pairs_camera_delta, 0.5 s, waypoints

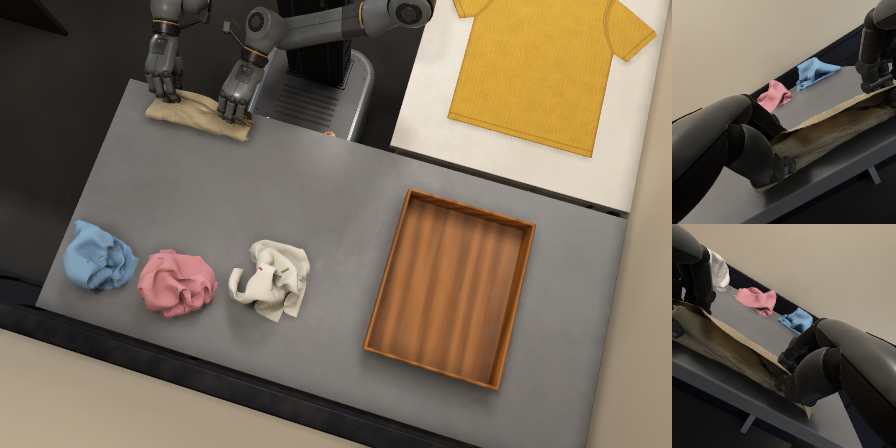R -392 -319 1223, 4 65 76, -27 74 -62, 0, tips 17 45 121, 25 59 123, 6 60 125, -13 56 121. L -260 -271 1215, -29 55 78, 28 -73 62, 5, tips 16 -36 123, 25 -59 124, 6 -56 124, -13 -53 121. Base. Camera 1165, 0 -20 -98

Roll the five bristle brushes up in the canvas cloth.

R: position x=+0 y=-1 z=+3 rotation rx=+0.4 ry=+0.1 rz=+0.1 grip=+43 thumb thumb_x=+0 thumb_y=-28 thumb_z=+3 index index_x=+1 index_y=+18 index_z=+1 middle middle_x=+0 middle_y=+15 middle_z=+0 ring ring_x=-2 ring_y=+19 ring_z=+0 | L: position x=+0 y=-1 z=+2 rotation rx=-1.0 ry=-0.4 rz=+0.1 grip=+37 thumb thumb_x=+1 thumb_y=+19 thumb_z=+1 index index_x=+1 index_y=-16 index_z=+0 middle middle_x=+0 middle_y=-20 middle_z=+0 ring ring_x=-2 ring_y=-22 ring_z=+0 | base forward=+0 left=+0 turn_left=+0.0
